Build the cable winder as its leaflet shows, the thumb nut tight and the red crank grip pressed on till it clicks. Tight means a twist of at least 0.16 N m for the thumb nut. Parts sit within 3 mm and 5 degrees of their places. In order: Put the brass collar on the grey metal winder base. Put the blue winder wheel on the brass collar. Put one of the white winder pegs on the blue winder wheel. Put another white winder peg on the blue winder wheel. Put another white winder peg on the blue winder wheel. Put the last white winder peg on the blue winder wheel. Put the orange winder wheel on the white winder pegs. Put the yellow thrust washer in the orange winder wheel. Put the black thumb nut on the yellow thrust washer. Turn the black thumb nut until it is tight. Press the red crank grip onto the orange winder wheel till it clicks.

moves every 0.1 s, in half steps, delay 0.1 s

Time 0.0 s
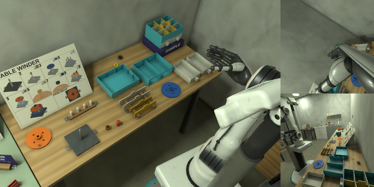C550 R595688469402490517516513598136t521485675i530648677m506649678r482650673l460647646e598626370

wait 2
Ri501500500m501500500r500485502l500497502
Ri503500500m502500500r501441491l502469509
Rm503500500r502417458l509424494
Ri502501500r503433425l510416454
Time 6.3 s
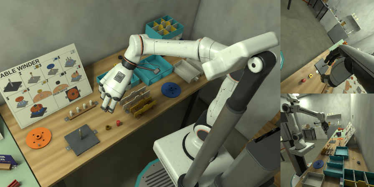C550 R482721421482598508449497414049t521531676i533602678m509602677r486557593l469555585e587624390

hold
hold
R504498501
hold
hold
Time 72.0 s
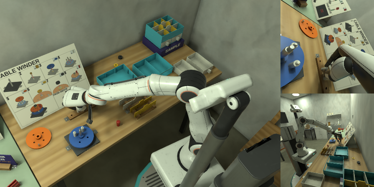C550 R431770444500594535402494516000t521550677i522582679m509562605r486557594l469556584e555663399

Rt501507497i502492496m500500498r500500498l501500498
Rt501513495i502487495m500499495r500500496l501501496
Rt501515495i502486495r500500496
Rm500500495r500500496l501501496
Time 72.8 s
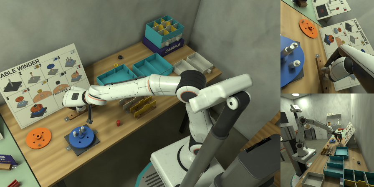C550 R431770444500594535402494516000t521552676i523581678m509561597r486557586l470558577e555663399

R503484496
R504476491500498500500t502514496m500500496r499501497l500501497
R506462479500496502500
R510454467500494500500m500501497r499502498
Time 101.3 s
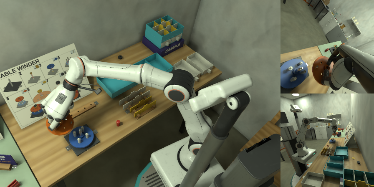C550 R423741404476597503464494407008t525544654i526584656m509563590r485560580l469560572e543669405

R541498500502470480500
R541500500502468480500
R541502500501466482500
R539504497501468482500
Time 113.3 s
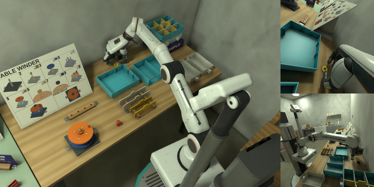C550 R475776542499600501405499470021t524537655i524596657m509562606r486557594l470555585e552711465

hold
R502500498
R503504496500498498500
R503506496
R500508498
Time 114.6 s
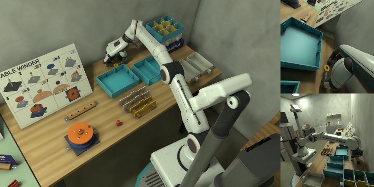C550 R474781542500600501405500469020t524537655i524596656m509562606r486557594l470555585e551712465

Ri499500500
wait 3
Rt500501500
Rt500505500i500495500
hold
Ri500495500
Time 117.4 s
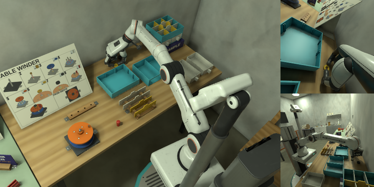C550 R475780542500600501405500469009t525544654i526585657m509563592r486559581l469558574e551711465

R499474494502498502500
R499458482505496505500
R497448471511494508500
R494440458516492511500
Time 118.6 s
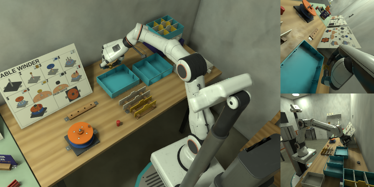C550 R467755508475593527416493446009t525544654i526585657m509564591r486560581l469558574e563668428

R475490395496480497500
R474490393496480497500
R474490393496480497500
R474490393496480497500
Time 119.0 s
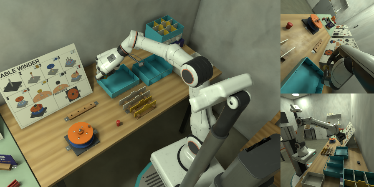C550 R461753485472593524425494434009t525544654i526585657m509564591r486560581l469558574e564664418

R474490391496480497500
R475490395496482497500
R475490395494480499500
R475488397496480499500
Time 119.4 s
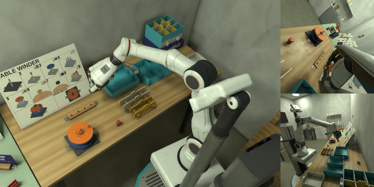C550 R456751464471594520434495425009t525544654i526585657m509564591r486560581l469558574e565661411

R475488397496482497500
R473488397493482493500
R473490399492480488500
R472490403491482482500
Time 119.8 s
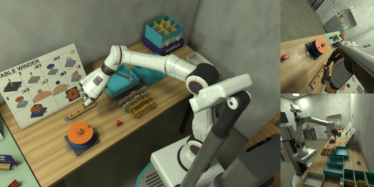C550 R451749441471595514445496417009t525544654i526585657m509564591r486560581l469558574e565660406

R470488403490482478500
R471490407491484474500
R472492415489484471500
R476496426490486476500
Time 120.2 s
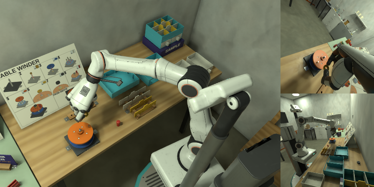C550 R445748416489599505458500409009t525544654i526585657m509564591r486560581l469558574e553664405

R480502443494490480500
R489506461494494487500
R494512478497498493500
R500512490498498498500
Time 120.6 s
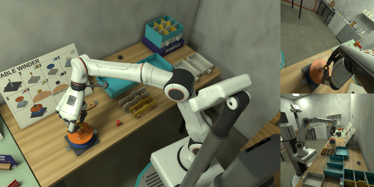C550 R442748405502600502464502407009t525544654i526585657m509564591r486560581l469558574e545668405

R501510496
R502508500498500502500
R502506500
hold
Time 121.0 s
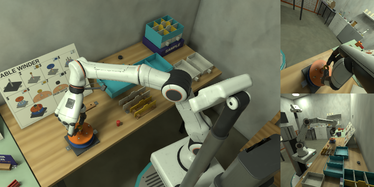C550 R442751404503600501465502406009t525544654i526585657m509564591r486560581l469558574e544669405

hold
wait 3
R504498501
hold
hold
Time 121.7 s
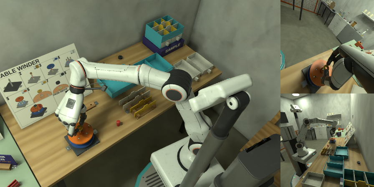C550 R442752404502600500465501406009t525544654i526585657m509564591r486560581l469558574e544669405

R502498500
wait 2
R502502500
R502506500502500502500
R502510500501500504500
R502508498
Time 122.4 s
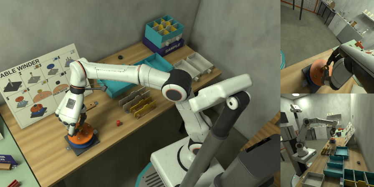C550 R442753404502600501465501406009t525544654i526585657m509564591r486560581l469558574e544669405

R502508500
R502508500
R502510500
R502506498
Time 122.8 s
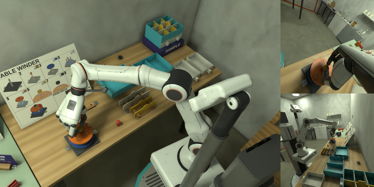C550 R441755404501600501465501406009t525544654i526585657m509564591r486560581l469558574e544669405

hold
hold
R502498500
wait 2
R502498500498500500500
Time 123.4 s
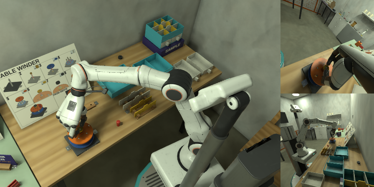C550 R441756404501600501465501406009t525544654i526585657m509564591r486560581l469558574e544669405

R502500498
R502504498
R502506498
R502504500
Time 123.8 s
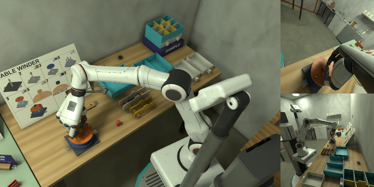C550 R441757404501600500465500406009t525544654i526585657m509564591r486560581l469558574e544669406

R502504500
R502504500
R502504500
R502504498
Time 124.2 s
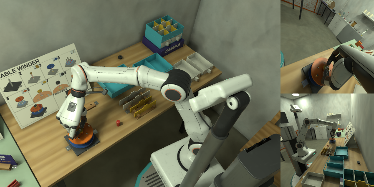C550 R441758404501600500465500406009t525544654i526585657m509564591r486560581l469558574e543669406

R504504499
hold
R502498500
hold
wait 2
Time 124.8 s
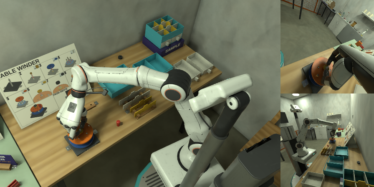C550 R441759404501600500465500406009t525544654i526585657m509564591r486560581l469558574e543669406

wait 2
Rt500502500i500498499
Rt500501500i500499500
Rt500499500i500501500
Rt500498500i500502500
Rt500497500i500503500
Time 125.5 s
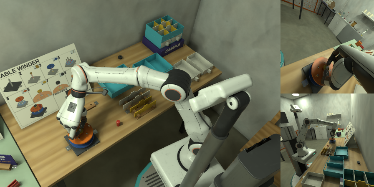C550 R441759404501600500465500406010t525543654i526586657m509564591r486560581l469558574e543669406

Rt500495500i499507500m500499504r500499502l500499502
Ri499507500m500499508
Rt500498500m500499510r500498509l501498507
Rm500500508
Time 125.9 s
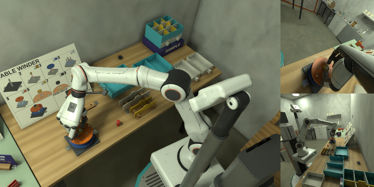C550 R441759404501600500465500406017t525539654i525593657m509562597r486559583l469557576e543669406

Rm500500505l500500504
R502496498t499498500i499503500m500500503r500500503l500500502
R502492498t499497500i499504500r500500503l500500502
R502484500t499497500
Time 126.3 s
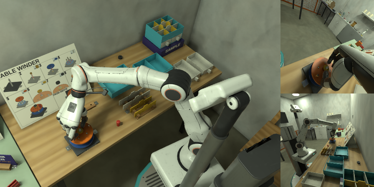C550 R441759404501600500465500406020t524538654i524596657m509562604r486558592l469556582e543669406

R504474503500502500500l501500502
R504466509502504502500r500499501l501499501
R509464518501510504500m500500501
R513468529501516504500
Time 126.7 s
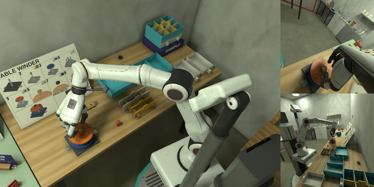C550 R442753405500600500463500407023t524535654i524598657m509562605r486557594l470556584e545668405

R517476540501524506500
R519486549502528511500
R522494555504532513500
R521500559504534513500
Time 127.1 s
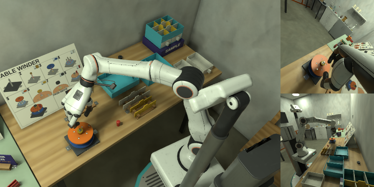C550 R445749417493600502443498418023t523535654i524598657m509562606r486557594l470555584e556663405

R523502561502534513500
R523502559502534513500
R523502561504536513500
R523502561502536511500
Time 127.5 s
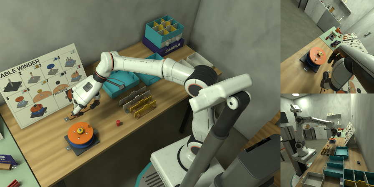C550 R448749429486599505426493434023t523535654i524598657m509562606r486557594l470555584e564660403

R521502561500536508500
R520502563501536506500
R520502565501536506500
R520502565499536504500
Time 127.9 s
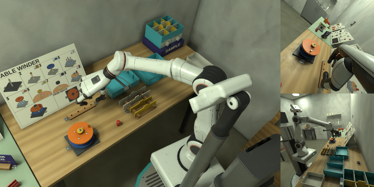C550 R452750443482598508411487457023t523535654i524598657m509562606r486557594l470555584e571658401

R520502563497536504500
R520502565497538504500
R522502567499538504500
R520502565499536504500
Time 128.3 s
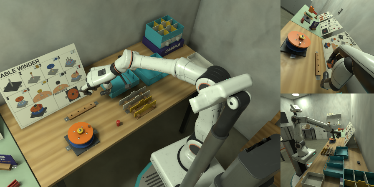C550 R456751458482598509403484484023t523535654i524598657m509562606r486557594l470555584e574658401

R520502565499536504500
R520502565499538504500
R520502565499538504500
R520502565499538504500
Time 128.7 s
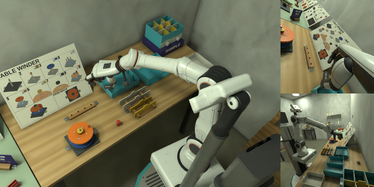C550 R460752475483598512403481516023t523535654i524598657m509562606r486557594l470555584e575658401

R520502567499538504500
R520500567499538504500
R518500565499536504500
R518502565499536504500
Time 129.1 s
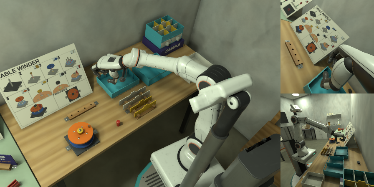C550 R464752490483598514412479543023t523535654i524598657m509562606r486557594l470555584e574658403

R519502561499534504500
R518502556500534502500
R516502554500530502500
R516502552500528502500
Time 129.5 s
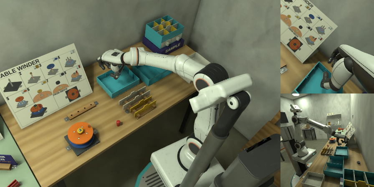C550 R467753502484598515426478564023t523535654i524598657m509562606r486557594l470555584e572659406

R517502550500528502500
R516502552501530504500
R516500552501530504500
R518500556499532504500
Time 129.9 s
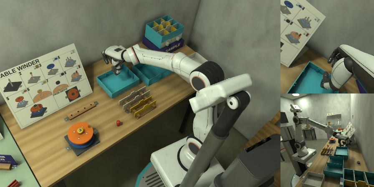C550 R470754512484597516440477577023t523535654i524598657m509562606r486557594l470555584e570660409

R520498565499536504500
R521500569499538504500
R521498569499538504500
R520500567498538502500
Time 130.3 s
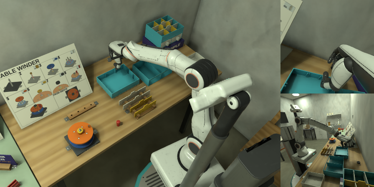C550 R474755528485597517466479592023t523535654i524598657m509562606r486557594l470555584e565663416

R520504565496538499500
R518510565494536499500
R517516560492536498500
R514522556491536496500
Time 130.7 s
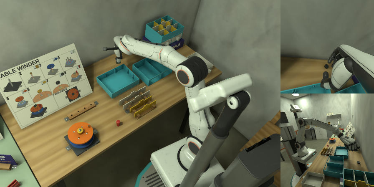C550 R478757541489598514492485599023t523535654i524598657m509562606r486557594l470555584e558669425

R512528553489536494500
R513534551489536494500
R513538549489534494500
R512540545491530494500
